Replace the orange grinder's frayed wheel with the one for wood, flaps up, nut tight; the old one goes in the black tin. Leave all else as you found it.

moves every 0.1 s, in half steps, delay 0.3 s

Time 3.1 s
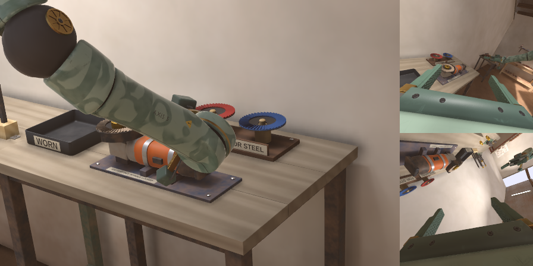C523 R473602522462507592412467466110e445550449 L363590584600506495496486401110e265559536

hold
B503496497
B509486489
B517474479
B523465472
B527459468
B527459468
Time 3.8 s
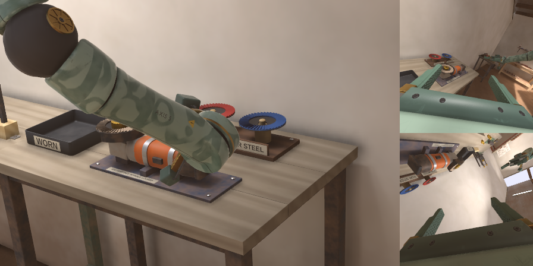C523 R477602520464507593411467468110e447550448 L368590585600506493494486401110e269559537

B523464472
B517474479
B509486489
hold
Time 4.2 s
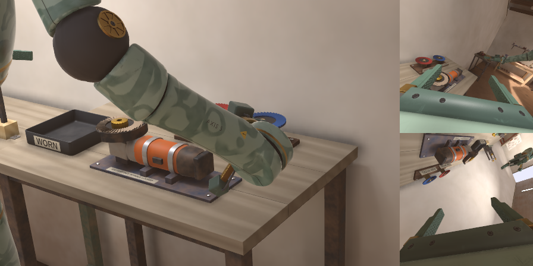C523 R501603510473507596409467477110e462550441 L399590585598507483484486402110e292559547

hold
hold
hold
hold
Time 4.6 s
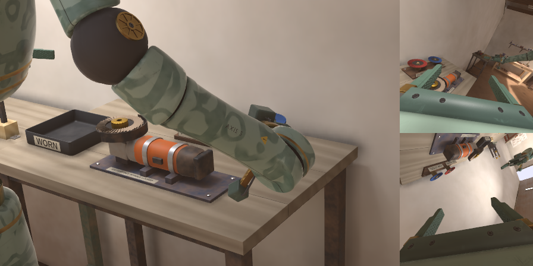C523 R506602506476507597408467479110e468550438 L407590584598506481482486403110e303559550

hold
hold
R497498500
hold
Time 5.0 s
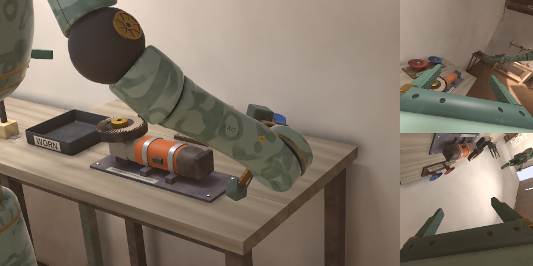C523 R506602506476507597408467479110e468550438 L407590584598506481482486403110e302559550

L503502500502500501500
L503506500505500504500
L504510501511500506500
L504514501514500509500
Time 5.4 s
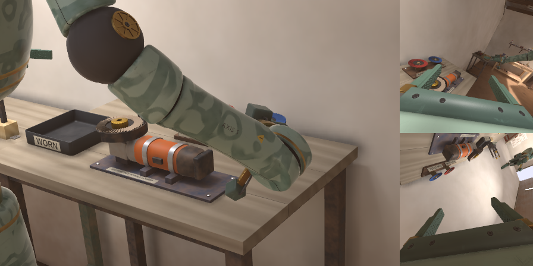C523 R506602506476507597408467479110e468550438 L407590584598506481482486403110e303559550

L506518502517500511500e495496512
L506522505523500513500e494496516
L506524508527502514500e497498516
L507526511533502514500e497498516
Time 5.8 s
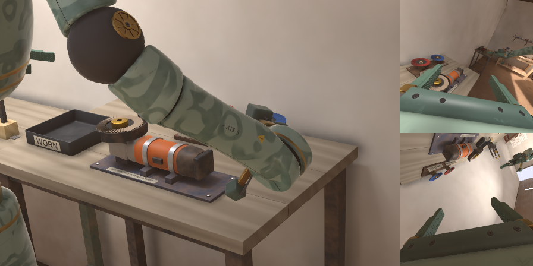C523 R506602506476507597408467479110e468550438 L408593584597513481482494402110e303559550

L507528514537502515500e498496519
L506528518541502516500e499496520
L504526524547504515500e499496520
L504524529551508516500e501498524
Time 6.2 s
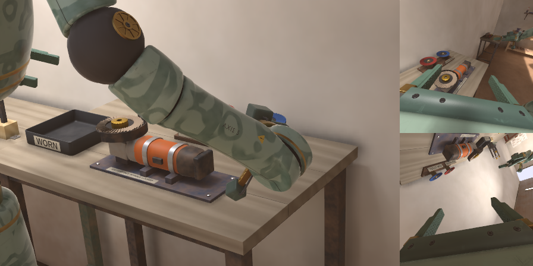C523 R506602506476507597408467479110e468550438 L410599586595527485481514403110e302558554

L506520536559510517500e504498527
L507518542564512516500e506496528
L506512546567514516500e507496529
L507506552570516516500e506496531
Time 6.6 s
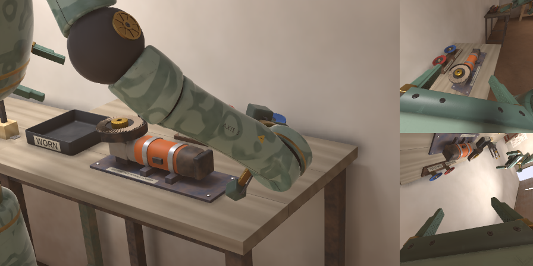C523 R506602506476507597408467479110e468550438 L411605592591542494473547416110e302558559

L508500556575518515500e507496532
L511490559578520515500e510494532
L515480561582522513500e510494532
L518470556585526513500e510492532
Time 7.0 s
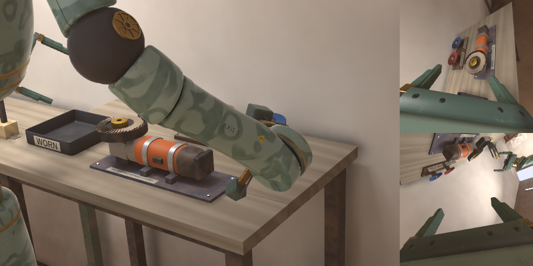C523 R506602506476507597408467479110e468550438 L413607602586551510459579454110e304557565

L522462552586528511500e510492532
L524454546589530511500e511490534
L528448536589532511500e509488533
L531444525590534510500e509488533
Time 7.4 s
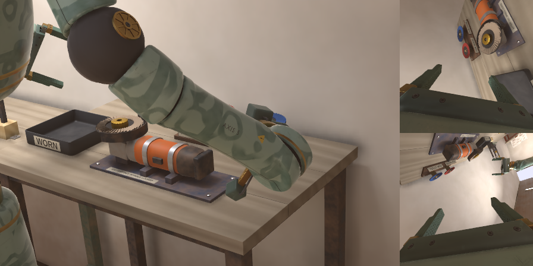C523 R506602506476507597408467479110e468550438 L418600616585545528448582526110e307555575

L531444515592536511500e509486533
L530448504592538511500e509484533
L529452493591540512500
L527462483591542512500
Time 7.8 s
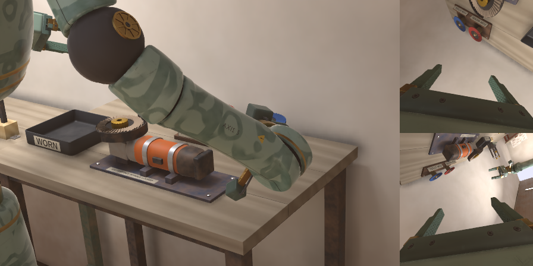C523 R506602506476507597408467479110e468550438 L424590622589532532456545578110e308553580

L523470478589544514500
L517480473588546515500
L511492470585546516500e506480531
L504504473583544519500e505482525
